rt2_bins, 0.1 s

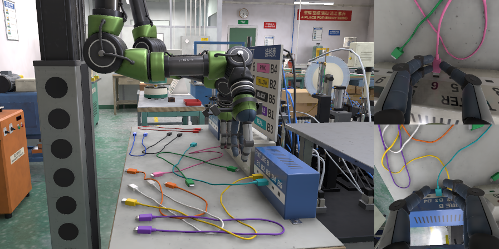R 382 -321 133, 0 -1 -100, 0 100 -1, 24, tips 0 -21 145, 12 20 147, -12 20 147. L 419 17 60, -1 -11 -99, 7 99 -11, 10, tips 0 14 144, 12 -14 146, -12 -13 146. Base. Camera 145 -1083 383, 12 97 -22, 99 -12 0

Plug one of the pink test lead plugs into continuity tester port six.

0 128 128 128 128 128 128 208 128 128 128 128 128 128 128 128 128 131 127 128 128 128 128 255 128 128 128 128 128 128 128 128 128 128 128 128
